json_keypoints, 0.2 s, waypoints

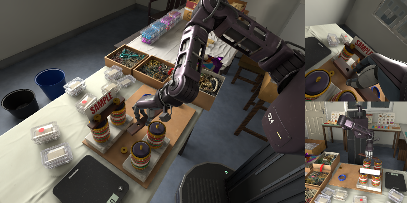R 516 -33 209, 3 8 -100, 90 -43 -1, 25, tips 17 24 106, 17 57 107, 3 65 105, -10 50 101, -23 68 92. Base. Camera 497 326 693, -1 -68 -73, -99 -7 8
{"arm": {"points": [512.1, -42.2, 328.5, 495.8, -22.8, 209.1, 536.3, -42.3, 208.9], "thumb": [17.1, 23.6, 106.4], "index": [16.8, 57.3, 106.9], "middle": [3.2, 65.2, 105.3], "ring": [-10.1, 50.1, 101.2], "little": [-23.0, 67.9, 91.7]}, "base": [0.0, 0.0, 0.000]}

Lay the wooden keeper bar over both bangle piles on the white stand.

{"arm": {"points": [498.6, 10.9, 323.1, 489.1, 27.1, 203.6, 516.4, 14.2, 203.5], "thumb": [14.6, 51.6, 96.4], "index": [16.9, 42.3, 102.9], "middle": [3.2, 65.5, 105.2], "ring": [-9.1, 40.2, 96.6], "little": [-23.5, 68.1, 92.2]}, "base": [0.0, -0.6, 0.000]}
